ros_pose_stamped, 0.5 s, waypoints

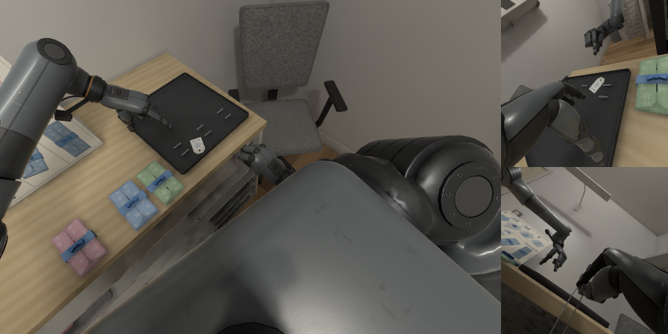R 337 -176 908, 88 23 -41, 40 11 91, 0, tips 15 41 123, 24 48 124, 6 45 63, -14 43 56. L 580 -14 928, 1 -7 -100, 48 87 -6, 71, tips 17 13 121, 29 -105 124, 6 -44 75, -13 -40 67. Base. Camera 101 -38 1364, 36 -27 -89, -61 -79 0
right_pose: {position: {x: 0.3373, y: -0.1763, z: 0.9080}, orientation: {x: 0.511, y: 0.666, z: 0.429, w: 0.333}}
right_gripper: {position: 0.0000}
right_thumb: {thumb_x: 0.0149, thumb_y: 0.0414, thumb_z: 0.1230}
right_index: {index_x: 0.0236, index_y: 0.0483, index_z: 0.1241}
right_middle: {middle_x: 0.0056, middle_y: 0.0448, middle_z: 0.0634}
right_ring: {ring_x: -0.0135, ring_y: 0.0425, ring_z: 0.0563}
left_pose: {position: {x: 0.5800, y: -0.0144, z: 0.9275}, orientation: {x: 0.249, y: 0.968, z: -0.033, w: 0.016}}
left_gripper: {position: 0.0712}
left_thumb: {thumb_x: 0.0175, thumb_y: 0.0131, thumb_z: 0.1214}
left_index: {index_x: 0.0290, index_y: -0.1053, index_z: 0.1236}
left_middle: {middle_x: 0.0056, middle_y: -0.0439, middle_z: 0.0747}
left_ring: {ring_x: -0.0131, ring_y: -0.0401, ring_z: 0.0667}
base: {forward: 0.0000, left: 0.0000, turn_left: 0.000}

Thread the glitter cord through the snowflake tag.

right_pose: {position: {x: 0.3373, y: -0.1763, z: 0.9581}, orientation: {x: 0.511, y: 0.666, z: 0.429, w: 0.333}}
right_thumb: {thumb_x: 0.0180, thumb_y: 0.0524, thumb_z: 0.1192}
right_index: {index_x: 0.0229, index_y: 0.0377, index_z: 0.1193}
right_middle: {middle_x: 0.0056, middle_y: 0.0448, middle_z: 0.0633}
right_ring: {ring_x: -0.0134, ring_y: 0.0421, ring_z: 0.0563}
left_pose: {position: {x: 0.5794, y: -0.0143, z: 0.9786}, orientation: {x: 0.249, y: 0.968, z: -0.033, w: 0.016}}
left_gripper: {position: 0.0706}
left_thumb: {thumb_x: 0.0173, thumb_y: 0.0130, thumb_z: 0.1214}
left_index: {index_x: 0.0293, index_y: -0.1058, index_z: 0.1236}
left_middle: {middle_x: 0.0056, middle_y: -0.0442, middle_z: 0.0755}
left_ring: {ring_x: -0.0130, ring_y: -0.0401, ring_z: 0.0666}
